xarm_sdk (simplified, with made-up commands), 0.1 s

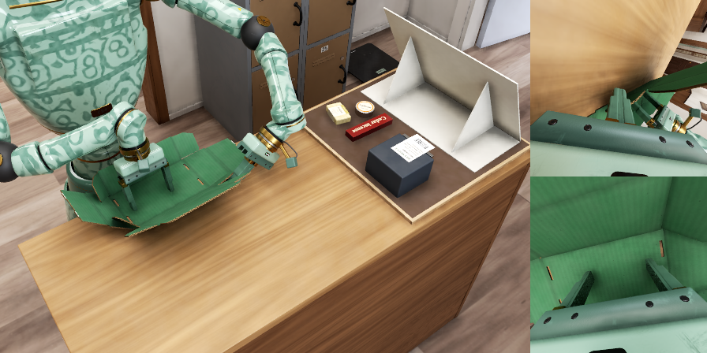R 461 -15 17, 27 2 -96, 5 -100 0, 92. L 543 173 28, -1 -78 -62, 3 -62 78, 0. Base. Camera 1378 -310 1052, -57 39 -72, 57 82 0
right.set_servo_cartesian([461.2, -15.4, 16.9, -179.9, -15.8, 3.0])
right.set_gripper_position(714)
left.set_servo_cartesian([543.3, 172.7, 27.7, 128.3, 1.8, 0.8])
left.set_gripper_position(0)
base.move(0.0, 0.0, 0.0)

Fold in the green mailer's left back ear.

right.set_servo_cartesian([460.4, -15.9, 6.5, -179.0, -15.1, 2.7])
right.set_gripper_position(717)
left.set_servo_cartesian([518.1, 174.0, 31.9, 128.2, 1.9, 0.7])
base.move(-0.1, 0.0, 0.0)
